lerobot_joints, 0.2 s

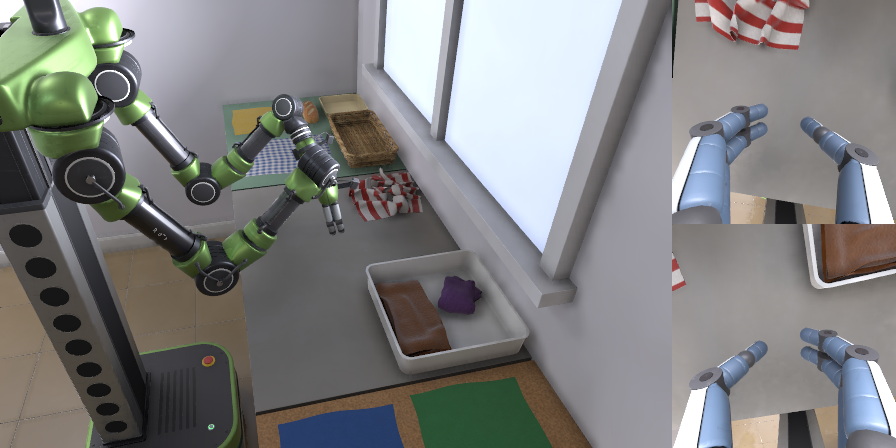R joints -12 23 110 35 -105 123, 587 -64 173, 20 -2 -98, -12 -99 0, 36, tips 0 -27 145, 12 26 146, -12 26 147. L joints 0 20 115 40 -108 113, 588 155 173, 29 4 -96, 12 -99 0, 36, tips 0 27 145, 12 -26 147, -12 -26 146. Torso joints 552. Base. Camera 344 -1114 975, 18 78 -60, 97 -23 -1
{"right_j1.pos": -11.6, "right_j2.pos": 23.4, "right_j3.pos": 109.9, "right_j4.pos": 35.4, "right_j5.pos": -104.7, "right_j6.pos": 122.5, "right_grip.pos": 28, "right_thumb_x.pos": 0.0, "right_thumb_y.pos": -27.1, "right_thumb_z.pos": 145.3, "right_index_x.pos": 11.5, "right_index_y.pos": 25.9, "right_index_z.pos": 146.4, "right_middle_x.pos": -11.5, "right_middle_y.pos": 25.8, "right_middle_z.pos": 146.6, "left_j1.pos": -0.3, "left_j2.pos": 19.8, "left_j3.pos": 114.9, "left_j4.pos": 39.8, "left_j5.pos": -107.6, "left_j6.pos": 112.5, "left_grip.pos": 28, "left_thumb_x.pos": 0.0, "left_thumb_y.pos": 27.2, "left_thumb_z.pos": 145.4, "left_index_x.pos": 11.5, "left_index_y.pos": -25.8, "left_index_z.pos": 146.6, "left_middle_x.pos": -11.5, "left_middle_y.pos": -25.6, "left_middle_z.pos": 146.5, "t1.pos": 552.3, "forward.pos": 0.0, "left.pos": 0.0, "turn_left.pos": 0.0}

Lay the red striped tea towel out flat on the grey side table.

{"right_j1.pos": -11.3, "right_j2.pos": 23.4, "right_j3.pos": 109.9, "right_j4.pos": 35.6, "right_j5.pos": -104.7, "right_j6.pos": 122.4, "right_grip.pos": 29, "right_thumb_x.pos": 0.0, "right_thumb_y.pos": -27.6, "right_thumb_z.pos": 145.2, "right_index_x.pos": 11.5, "right_index_y.pos": 26.0, "right_index_z.pos": 146.3, "right_middle_x.pos": -11.5, "right_middle_y.pos": 25.6, "right_middle_z.pos": 146.5, "left_j1.pos": -0.6, "left_j2.pos": 19.8, "left_j3.pos": 115.0, "left_j4.pos": 39.6, "left_j5.pos": -107.6, "left_j6.pos": 112.6, "left_grip.pos": 29, "left_thumb_x.pos": 0.0, "left_thumb_y.pos": 27.6, "left_thumb_z.pos": 145.3, "left_index_x.pos": 11.5, "left_index_y.pos": -25.5, "left_index_z.pos": 146.6, "left_middle_x.pos": -11.5, "left_middle_y.pos": -25.8, "left_middle_z.pos": 146.4, "t1.pos": 552.3, "forward.pos": 1.8, "left.pos": 54.6, "turn_left.pos": -0.1}
